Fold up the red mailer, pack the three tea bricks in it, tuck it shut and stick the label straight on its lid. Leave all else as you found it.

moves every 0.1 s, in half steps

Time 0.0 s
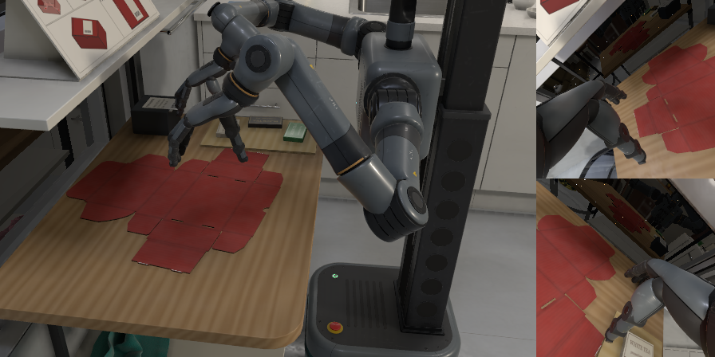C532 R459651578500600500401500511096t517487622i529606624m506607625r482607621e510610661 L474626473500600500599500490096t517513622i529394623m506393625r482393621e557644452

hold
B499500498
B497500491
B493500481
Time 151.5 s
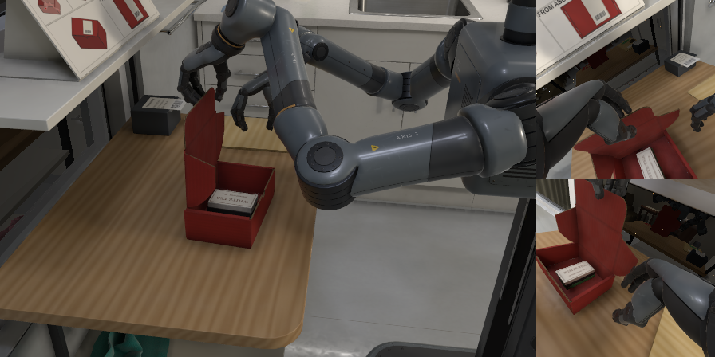C532 R493648554500594465401495488043t517516624i526577625m506577625r485578621e596644594 L469616519505598519597500477022t517473624i525435625m506434624r486435621e522612430

R483492547473548500500t500501500 L502530509t500496500i500503500m500504500
R480494544472548501500 Lm500501500
R475492541472546501500m500501500 Lt501490497i499507498m500503499
R469492535470544502500 L500498500498500501500t500499500i500501500m500501500
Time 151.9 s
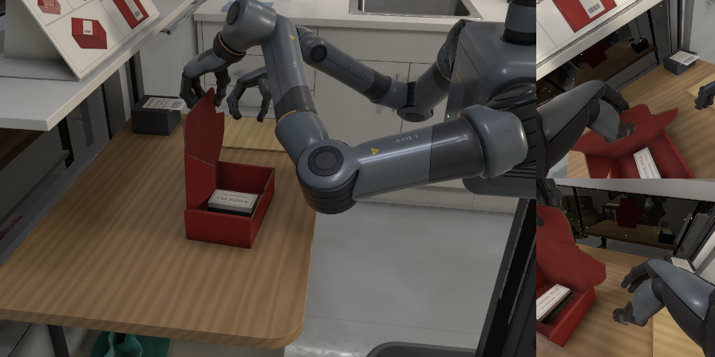C532 R488646563484584448403497525043t517517624i526576625m506577625r485578621e599650589 L469619520505598519597500477011t518466622i525440624m506437624r486437621e523613430

R460494527467544508500 L499500498i500498500
R449496521464542513500
R436496509462536517500
R427496495462532520500
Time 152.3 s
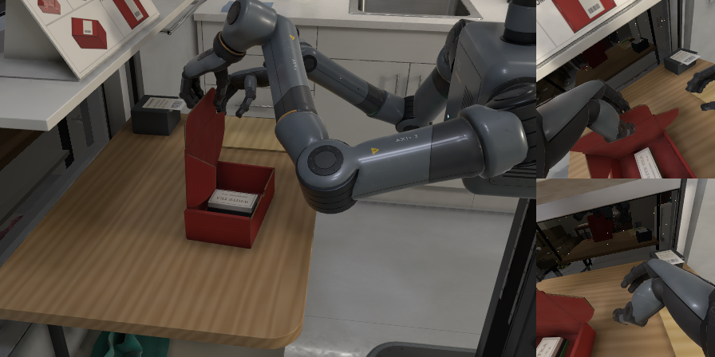C532 R477644566462567436413499550043t517517624i526576625m506577625r485578621e597656580 L469619520504598518597500477016t517469624i525437624m506437625r486437621e523613430

R429500464466526522500
R440500441472520519500
R466498452484510512500
R489498478494504505500
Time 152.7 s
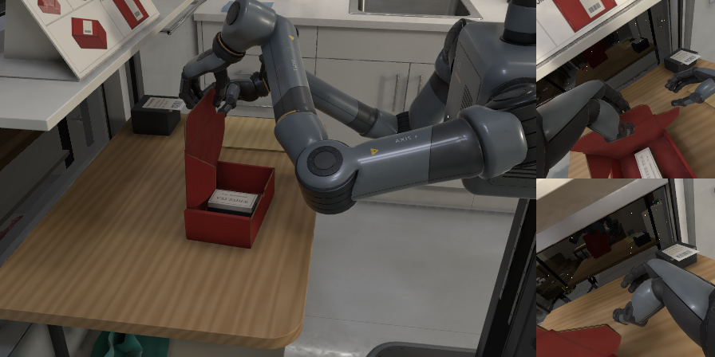C532 R464644557446548431422500562043t517517624i526576625m506578625r485578621e591662567 L469619519504598518597500477016t517469624i525437624m506437625r486437621e523613430

hold
R501500502
Lt500497500i500502500m500503500r500502500
Lt500495500i500504500m500505500r500505500
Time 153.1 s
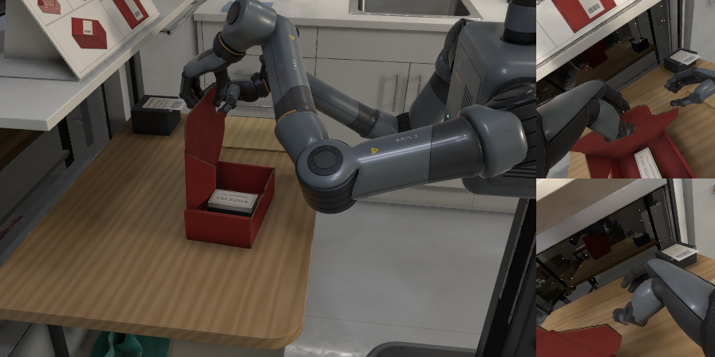C532 R464644557445547431422500563043t517517624i526576625m506578625r485578621e591662566 L469619520504598518597500477013t517468624i525438624m506439625r486438621e523613430

Lm500505500
Lt500496500i500504500m500505500r500505500
Lt500496500i500504500m500505500r500505500
Lt500496500i500504500m500506500r500505500
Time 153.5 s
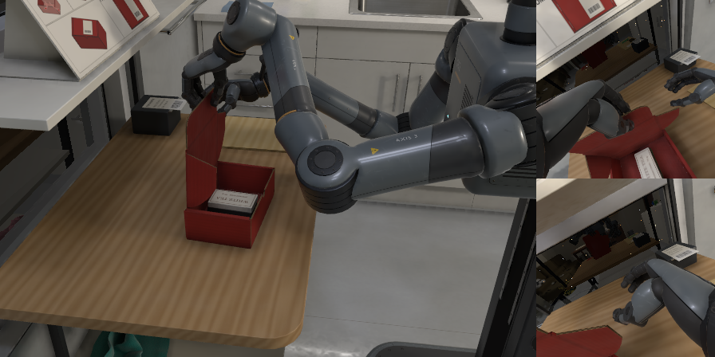C532 R464644557445547431422500563043t517517624i526576625m506578625r485578621e591662566 L469619520504598518597500477002t517463624i524443625m506444625r487444621e523613430

Lt500496500i500505500m500505500r500505500
L500506500t499500500i500505500m500500499r500501500
L500510500t500497499i500501500m500502499r500501500
L500512500t501485495i500505498m500505498r500502499
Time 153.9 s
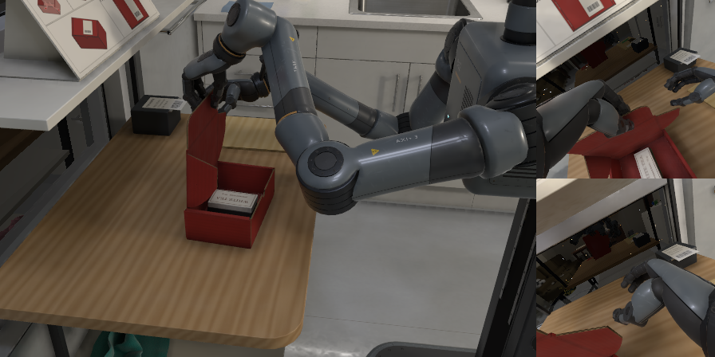C532 R464644557445547431422500563043t517517624i526576625m506578625r485578621e591662566 L469620520504598518597500477000t517463624i524446625m506446625r487446621e523614430

L500510500t503474489i499511495m500508497r500504498
Lt505467484i499516492m500511495r500505498
L500510500t505469484
L500512500t505469485
hold
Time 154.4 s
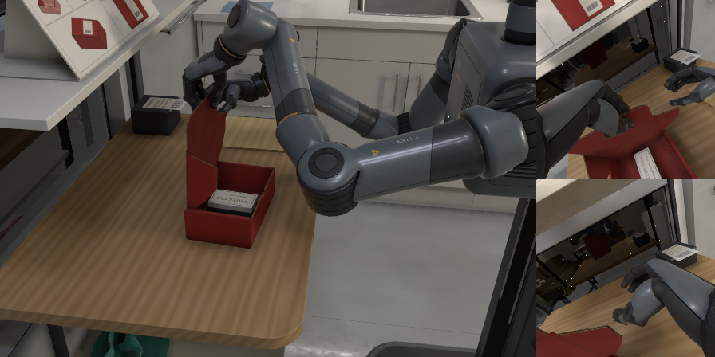C532 R464643557445547431422500563043t517517624i526576625m506578625r485578621e591662566 L469620520504598518597501476000t516460623i524447624m506447625r487447621e523614429

L500514500
hold
L499514498500500497500
L497514500
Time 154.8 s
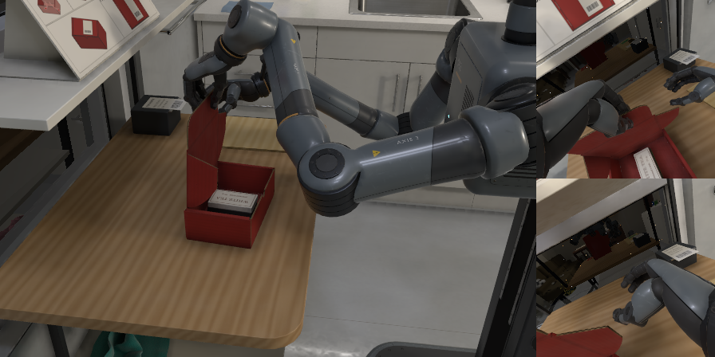C532 R464643557445547431422500563043t517517624i526576625m506578625r485578621e591662566 L469620520504598519597501476000t516461623i524447624m506447625r487447621e523614429

L493514501
L490516504
L491516502
hold
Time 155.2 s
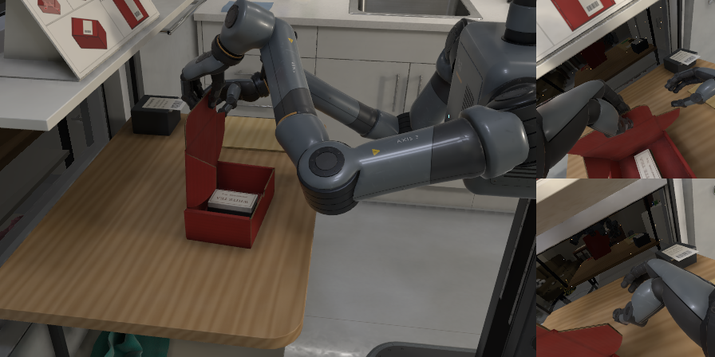C532 R464643557445547431422500563043t517517624i526576625m506578625r485578621e591662566 L468620520504598519597501476000t516461623i524447624m506447625r487447621e523614430

hold
R503502476495498504500
R513502454492498507500
R530504458493496504500
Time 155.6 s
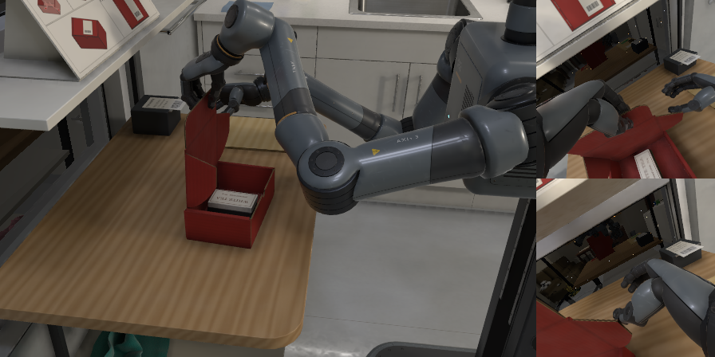C532 R467643551444543429421500562042t517518624i526576625m506578625r485578621e593663563 L468620520504598519597501476000t516461623i524447624m506447625r487447621e523614430

R543506470496494501500 Lt506469485r500505498
R545506469500488500500t500498500
R538506459500482500500t500499500r500498500
R522504449500478500500i500499500m500498500
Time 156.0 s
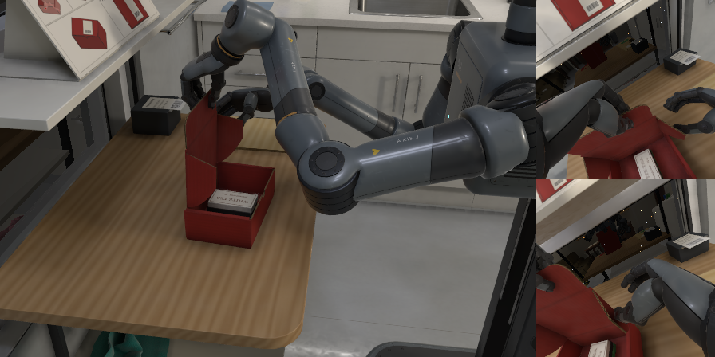C532 R476644543451542423416500553039t517521623i526576625m506577625r485577621e601665562 L468620520504598519597501476000t517461623i524447624m506447625r487447621e523614430

R508504445500478500500t499500500i500497500m500497500r500498500
R498502449500480500500t500501500i500498500m500499500r500497500
R493502461500484500500t501510498i500494499m500497499r501494500
R488502468499486498500t502519496i499489498m500494499
